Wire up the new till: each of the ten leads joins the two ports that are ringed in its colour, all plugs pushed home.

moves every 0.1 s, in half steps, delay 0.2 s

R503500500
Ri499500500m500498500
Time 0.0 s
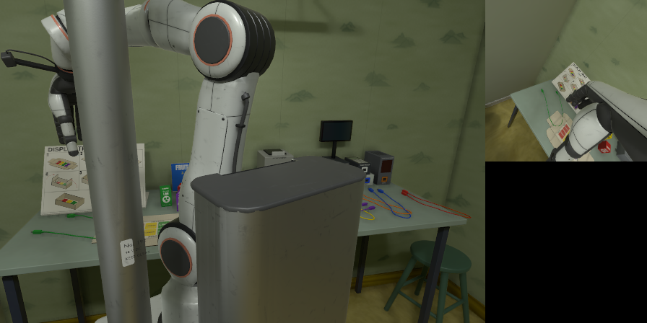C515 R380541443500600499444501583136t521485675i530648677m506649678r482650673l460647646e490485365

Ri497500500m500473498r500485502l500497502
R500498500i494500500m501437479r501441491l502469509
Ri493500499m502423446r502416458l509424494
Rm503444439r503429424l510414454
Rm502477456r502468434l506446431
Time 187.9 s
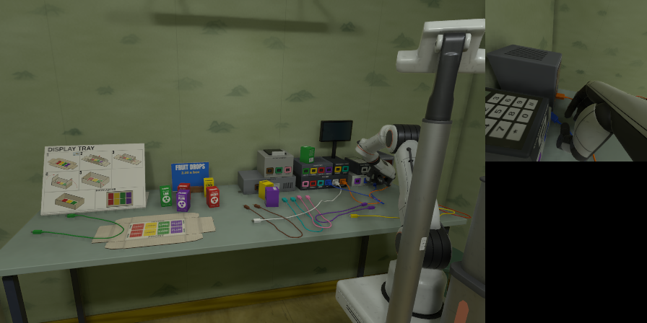C515 R678633625499591542600501500003t524549655i526585657m509561606r486557594l470555584e633545495

hold
R499496496
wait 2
R500498500
hold
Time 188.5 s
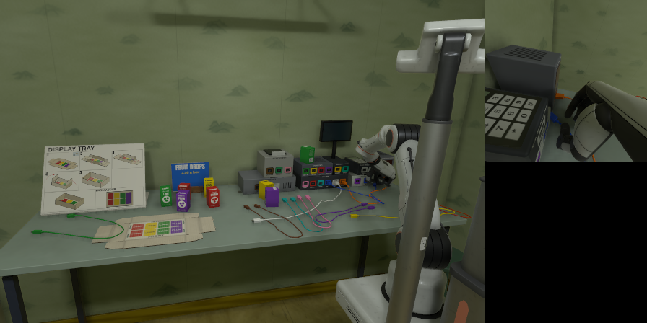C515 R678633625499591542600500500003t524549655i526585657m509561606r486557594l470555584e633544495

R501502504500502500500
R504512512500506500500
R505522516499508498500
R504526515500506497500
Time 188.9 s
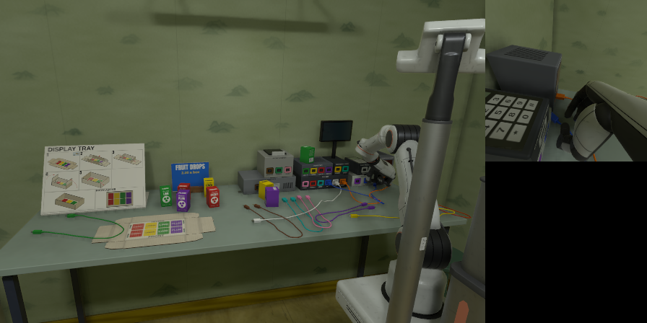C515 R678633625500591542600500500003t524549655i526585657m509561606r486557594l470555584e633545496

R502524509502504499500
R501520502
R499512498
hold
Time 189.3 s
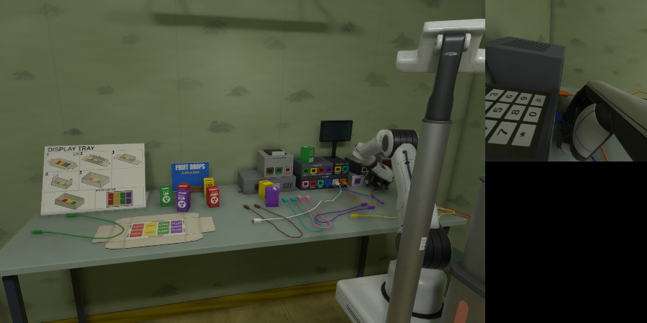C515 R679640629502591541600500495003t524549655i526585657m509561606r486557594l470555584e633550501

R499500498
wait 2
Rt500505500i500495500
hold
Rt500505500i501494500
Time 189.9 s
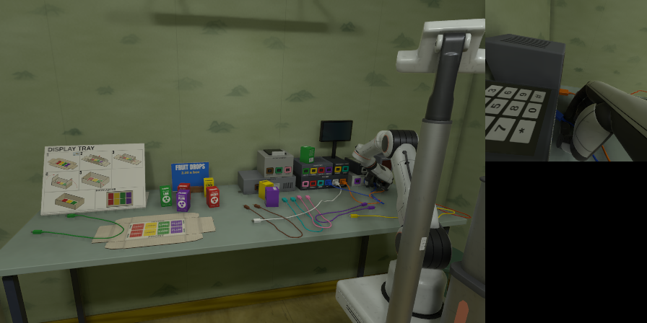C515 R679641629502591542600500495003t524549655i526585657m509561606r486557594l470555584e633550501

Rt500503500i501494500
Rt500503500i501494500
Rt500503500i501494499
Rt500504500i500500499
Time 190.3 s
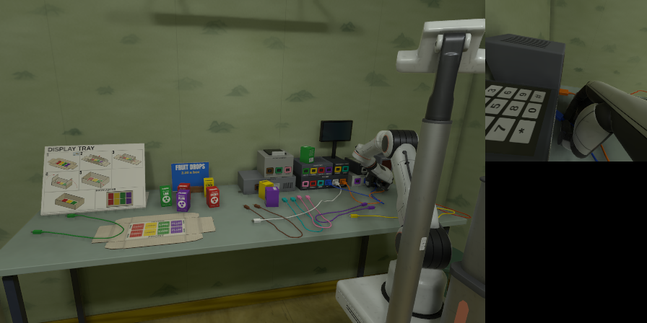C515 R679641628502591542600500495000t525555655i526578658m509561606r486557594l470555584e633550501

Rt500505500
hold
Rt500505499
Rt500505499
Rt500502499
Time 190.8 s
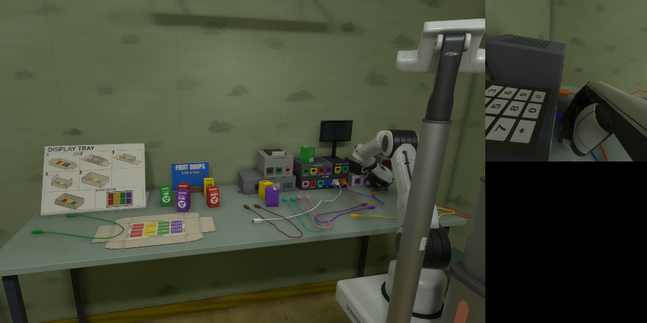C515 R679641629502591542600500495000t525558655i526579658m509562606r486557594l470555584e633550501

Rt501504497i501494497m500500498r500500499l500500499
Rm500500496r500500497l500500497
Rm500500496r500500496
Rt500504498m500500496r500500496l501501497
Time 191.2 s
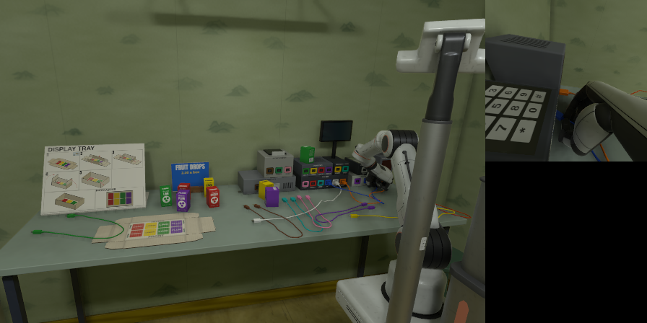C515 R679641629502591542600500495000t525559655i526580658m509562606r486557594l470555584e633550501

Rm500500496r500501497l501501497
Rm500500496r500501497l501501497
Rm500500496r500501497l500501497
Rm500501497r500501497
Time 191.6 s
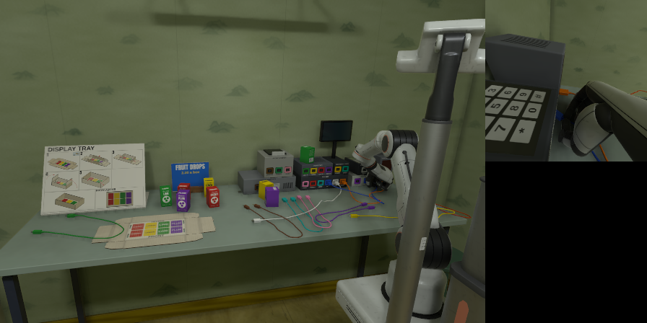C515 R679641629502591542600500495000t525558655i526579657m509562600r486557589l470556580e633550501

Rr499501497
hold
hold
R499496483500492500500
R498496471500484500500
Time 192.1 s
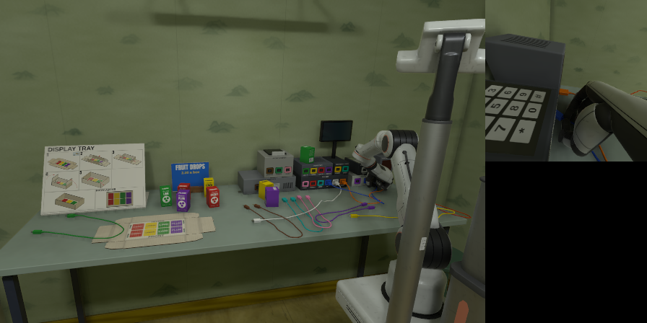C515 R679641629502591542600500495000t525558655i526579657m509563596r486559585l469557577e633550501

R499494468500478500500m500500499l501500499
R501496474500472500500l501500500
R503496480500468500500m500499501r500500501
R499496486500468500500l501499501
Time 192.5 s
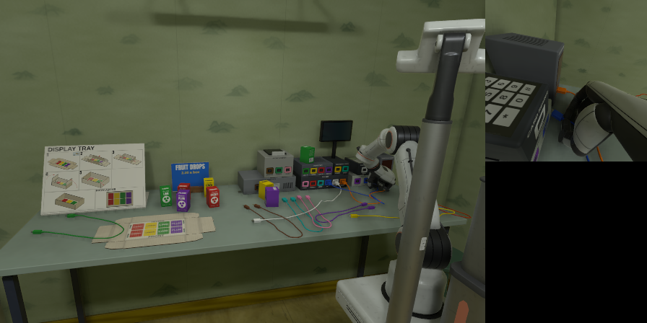C515 R679641624498591541600500505000t525558655i526579657m509563596r486559585l469557577e634545496

R501496492502468499500m500500502r500500502l501499502
R500498497502468496500m499500502
R502498499502468496500
R500498500502470496500r500500501
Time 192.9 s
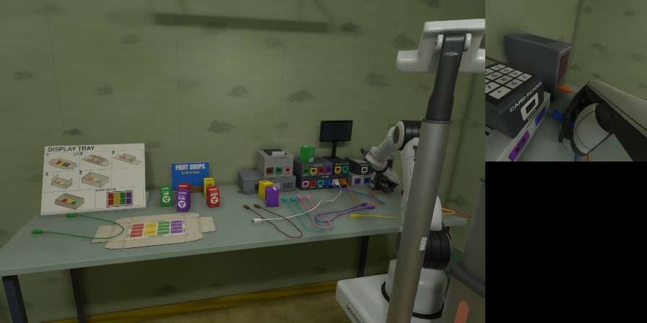C515 R678640621489591540596499529000t525558655i526579657m509562596r486558586l470557578e636540489

R503498500503472498500m500500501
R500498500502478499500
R502498499502488499500
hold
